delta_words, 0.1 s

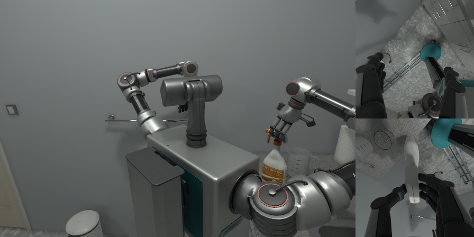R 428 370 823, -23 94 26, -75 0 -66, 18, tips 0 -22 144, 23 14 146, 0 14 146, -23 14 147. L 59 320 1047, 0 100 0, 59 0 -81, 126, tips 0 76 145, 23 -74 147, 0 -74 147, -23 -74 147. Base. Camera 722, -1 32 95, 100 4 0

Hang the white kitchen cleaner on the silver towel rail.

R left 16 up 10 away 15 cw 16 close 15t500524489i500487494m500487494r500486495 L left 1 tipaway 0 B500500500
